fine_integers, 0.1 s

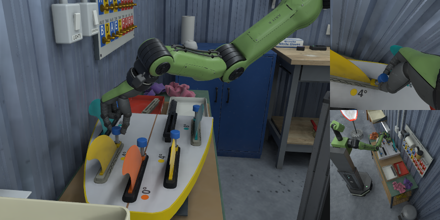R 533 -547 158, 0 0 -100, 20 -98 0, 11, tips 15 29 125, 15 67 126, 6 43 74, -10 40 66. Base. Camera 1046 -50 485, -77 -52 -36, -56 83 1
53344,-54726,15798,31242,3180,-30,1091,1456,2927,12491,1471,6739,12585,607,4297,7435,-994,4000,6559,0,0,0

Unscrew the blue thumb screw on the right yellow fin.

53348,-54750,15786,31242,3179,-29,0,1564,3700,12293,1566,6012,12405,607,4397,7236,-994,3999,6460,-1,0,2
